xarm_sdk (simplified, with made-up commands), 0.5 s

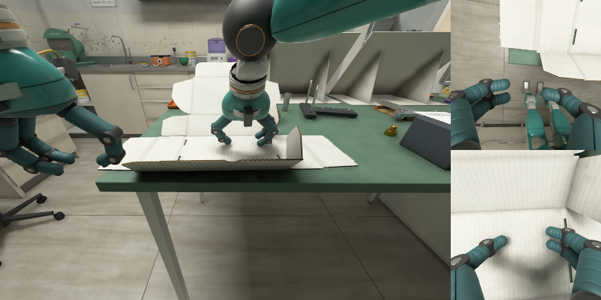R 550 -43 15, 42 -5 -91, 1 -100 6, 60, tips 0 -38 137, 12 38 139, -12 40 138. L 385 202 60, 12 -7 -99, 2 -100 7, 45, tips 0 31 129, 12 -31 130, -12 -30 130. Base. Head 0 32. Camera 195 0 203, 85 0 -52, 0 -100 0
right.set_servo_cartesian([549.5, -43.3, 14.8, 176.3, -24.9, 2.3])
right.set_gripper_position(402)
right.move_thumb(0.0, -37.6, 136.9)
right.move_index(11.5, 38.5, 138.8)
right.move_middle(-11.5, 39.9, 138.2)
left.set_servo_cartesian([384.8, 202.1, 59.6, 175.7, -6.8, 1.9])
left.set_gripper_position(302)
left.move_thumb(0.0, 31.4, 129.5)
left.move_index(11.5, -30.5, 130.4)
left.move_middle(-11.5, -30.5, 130.3)
base.move(0.0, 0.0, 0.0)
head.move(0.1, 31.5)

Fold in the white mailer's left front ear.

right.set_servo_cartesian([549.0, -45.9, -2.4, 175.6, -24.2, 2.4])
right.set_gripper_position(420)
right.move_thumb(0.0, -43.7, 140.6)
right.move_index(11.5, 38.4, 138.9)
right.move_middle(-11.5, 34.4, 140.2)
left.set_servo_cartesian([402.1, 201.8, 17.4, 173.9, -8.9, 1.6])
left.move_thumb(0.0, 31.2, 129.4)
left.move_index(11.5, -30.6, 130.3)
left.move_middle(-11.5, -30.7, 130.1)
base.move(0.1, 0.0, 0.0)
